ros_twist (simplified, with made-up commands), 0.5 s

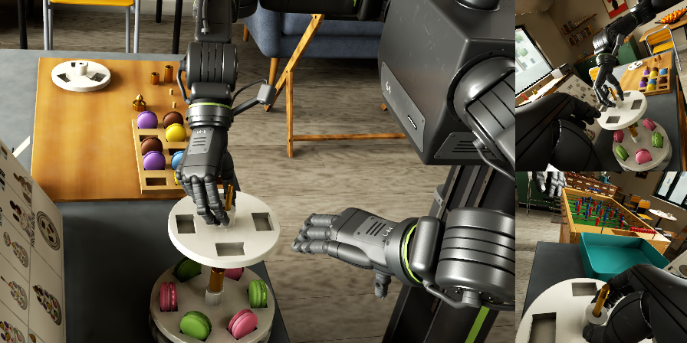R 437 186 217, -35 25 -90, 56 83 1, 19, tips 13 23 104, 19 55 106, 6 55 106, -9 36 47, -18 35 43. L 336 376 298, -3 -36 -93, -66 71 -25, 81, tips 13 10 103, 18 -89 104, 3 -90 105, -11 -90 102, -24 -88 86. Base. Camera 616 906 804, -24 -79 -57, -97 19 14

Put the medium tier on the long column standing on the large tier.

right_twist: {linear: {x: 0.000, y: 0.000, z: -0.098}, angular: {x: 0.01, y: -0.01, z: 0.02}}
right_gripper: {position: 0.004}
right_thumb: {thumb_x: 0.000, thumb_y: 0.000, thumb_z: 0.000}
right_index: {index_x: 0.000, index_y: 0.000, index_z: 0.000}
right_middle: {middle_x: 0.000, middle_y: 0.000, middle_z: 0.000}
right_ring: {ring_x: 0.000, ring_y: 0.000, ring_z: 0.000}
right_little: {little_x: 0.000, little_y: 0.000, little_z: 0.000}
left_twist: {linear: {x: 0.000, y: 0.000, z: 0.000}, angular: {x: 0.00, y: 0.00, z: 0.00}}
left_gripper: {position: 0.081}
left_thumb: {thumb_x: 0.000, thumb_y: 0.000, thumb_z: 0.000}
left_index: {index_x: 0.000, index_y: 0.000, index_z: 0.000}
left_middle: {middle_x: 0.000, middle_y: 0.000, middle_z: 0.000}
left_ring: {ring_x: 0.000, ring_y: 0.000, ring_z: 0.000}
left_little: {little_x: 0.000, little_y: 0.000, little_z: 0.000}
cmd_vel: {linear: {x: 0.000, y: 0.000}, angular: {z: 0.000}}
